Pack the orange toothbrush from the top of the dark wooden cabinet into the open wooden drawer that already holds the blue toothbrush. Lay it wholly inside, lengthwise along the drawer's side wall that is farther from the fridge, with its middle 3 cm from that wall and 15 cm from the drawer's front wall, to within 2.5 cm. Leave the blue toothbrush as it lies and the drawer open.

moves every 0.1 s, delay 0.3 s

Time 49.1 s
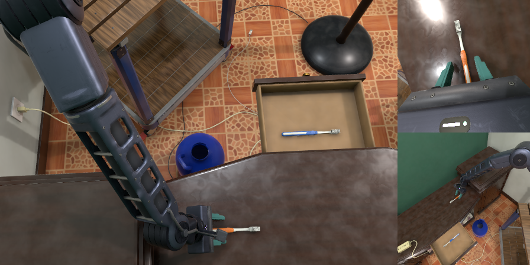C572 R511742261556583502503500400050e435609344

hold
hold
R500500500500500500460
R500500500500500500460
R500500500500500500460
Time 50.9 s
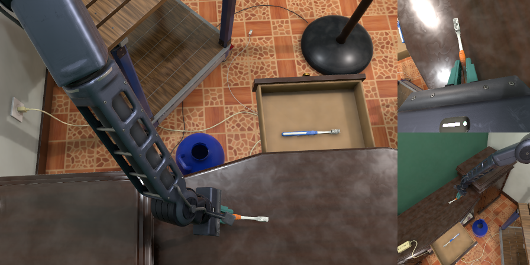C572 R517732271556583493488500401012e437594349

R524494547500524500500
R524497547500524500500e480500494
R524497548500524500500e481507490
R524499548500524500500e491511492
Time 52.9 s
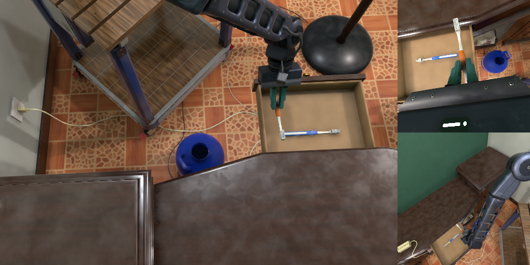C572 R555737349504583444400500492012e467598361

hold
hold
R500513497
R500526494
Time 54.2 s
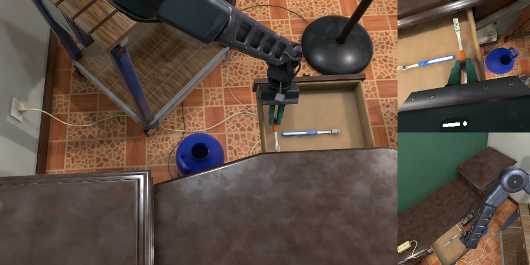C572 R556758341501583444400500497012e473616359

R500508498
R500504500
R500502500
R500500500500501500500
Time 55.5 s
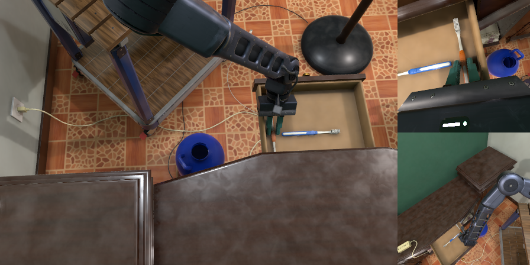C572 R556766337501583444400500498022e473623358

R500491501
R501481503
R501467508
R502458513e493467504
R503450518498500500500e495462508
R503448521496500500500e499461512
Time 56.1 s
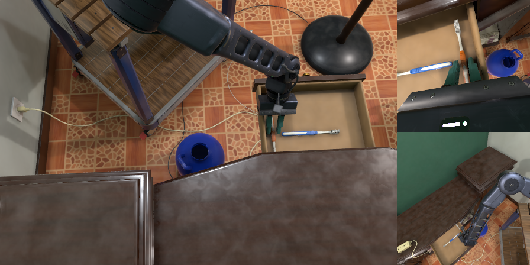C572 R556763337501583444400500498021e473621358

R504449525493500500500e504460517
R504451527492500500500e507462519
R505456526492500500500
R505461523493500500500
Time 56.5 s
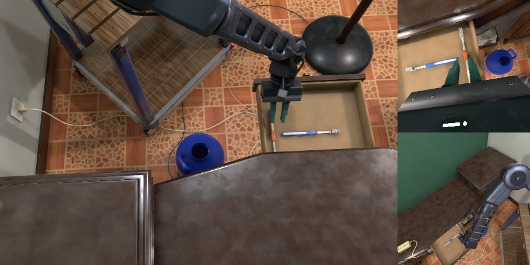C572 R557748343501582442400500498021e472609360

R504469520494500500500
R503475518495500500500
R502484511
hold
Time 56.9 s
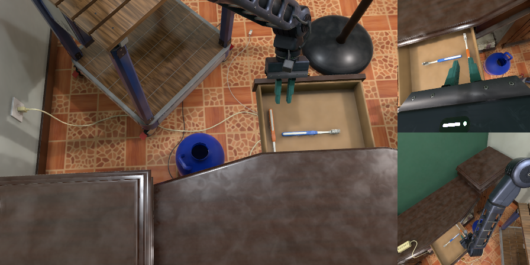C572 R559732352502576435400500497021e474596367

hold
hold
hold
hold
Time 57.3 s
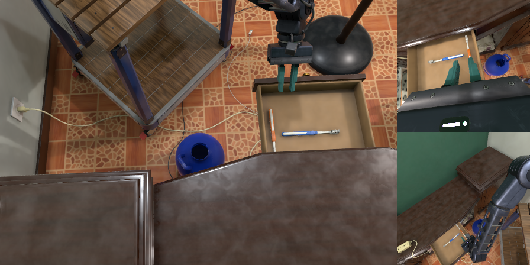C572 R560725356502573432400500497021e476591371

hold
hold
hold
hold
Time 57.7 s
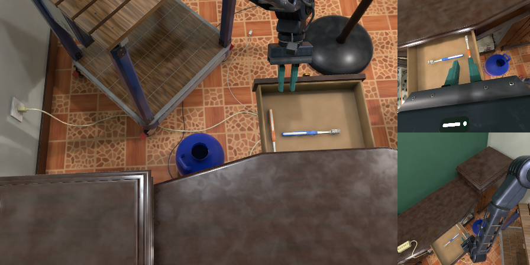C572 R560725356502573432400500497021e476591371

hold
hold
hold
hold
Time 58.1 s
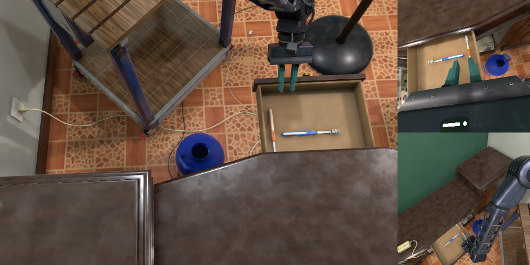C572 R560725356502573432400500497021e476591371

done
